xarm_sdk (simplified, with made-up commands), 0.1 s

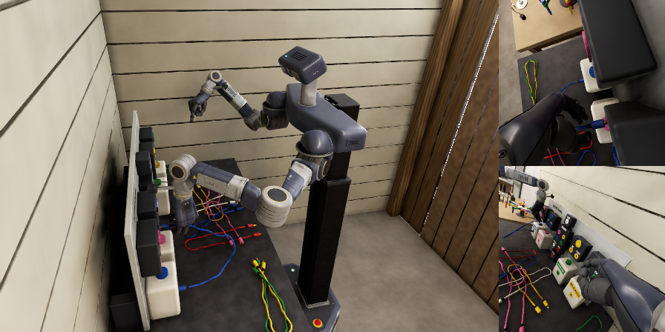R 407 -428 333, 12 32 -94, 76 58 30, 0, tips 33 78 94, 29 110 121, 6 41 64, -10 38 59, -22 37 54. L 576 227 235, 30 -54 -79, 27 -74 61, 20, tips 15 -29 124, 23 -65 125, 6 -64 125, -10 -40 66, -21 -39 60. Base. Camera 567 1184 1014, -22 -83 -51, -97 24 2
right.set_servo_cartesian([406.7, -428.4, 332.6, 162.5, -10.3, 130.3])
right.set_gripper_position(0)
right.move_thumb(32.6, 78.3, 94.3)
right.move_index(29.1, 109.7, 121.4)
right.move_middle(5.7, 40.6, 63.7)
right.move_ring(-9.8, 37.9, 58.7)
right.move_little(-22.1, 37.3, 54.3)
left.set_servo_cartesian([575.8, 227.0, 235.2, 142.1, -4.7, 23.3])
left.set_gripper_position(179)
left.move_thumb(15.4, -29.3, 124.4)
left.move_index(23.3, -64.6, 124.8)
left.move_middle(6.2, -64.4, 125.4)
left.move_ring(-9.5, -40.0, 65.9)
left.move_little(-21.0, -39.0, 59.6)
base.move(0.0, 0.0, 0.0)

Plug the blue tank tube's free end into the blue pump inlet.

right.set_servo_cartesian([406.7, -428.5, 332.5, 162.5, -10.3, 130.2])
right.move_thumb(32.5, 78.6, 94.9)
right.move_middle(5.7, 40.6, 63.6)
right.move_little(-22.0, 37.3, 54.2)
left.set_servo_cartesian([560.2, 232.9, 244.1, 142.0, -4.7, 23.3])
left.set_gripper_position(177)
left.move_thumb(15.2, -29.4, 124.3)
left.move_index(23.2, -65.3, 124.9)
left.move_middle(6.1, -64.8, 124.8)
left.move_ring(-9.6, -39.9, 65.8)
left.move_little(-20.8, -39.0, 59.6)
